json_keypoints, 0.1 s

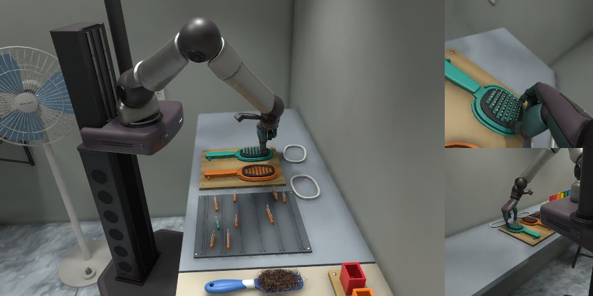R 431 178 36, 0 0 -100, -28 96 0, 18, tips 14 24 124, 16 71 125, 7 43 69, -10 40 62, -21 40 56. Base. Camera 604 -876 647, -26 83 -49, 96 27 -6
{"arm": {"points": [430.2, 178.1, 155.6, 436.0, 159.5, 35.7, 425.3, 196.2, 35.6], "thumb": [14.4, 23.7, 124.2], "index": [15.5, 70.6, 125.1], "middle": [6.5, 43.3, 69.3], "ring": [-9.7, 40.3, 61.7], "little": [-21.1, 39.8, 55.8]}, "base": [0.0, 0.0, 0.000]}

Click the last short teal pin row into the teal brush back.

{"arm": {"points": [430.0, 177.8, 147.6, 433.6, 166.2, 27.6, 427.1, 188.5, 27.5], "thumb": [15.8, 37.7, 121.3], "index": [17.1, 57.1, 122.4], "middle": [6.5, 43.3, 66.9], "ring": [-9.7, 40.7, 59.5], "little": [-21.2, 40.8, 54.4]}, "base": [0.0, 0.1, 0.000]}
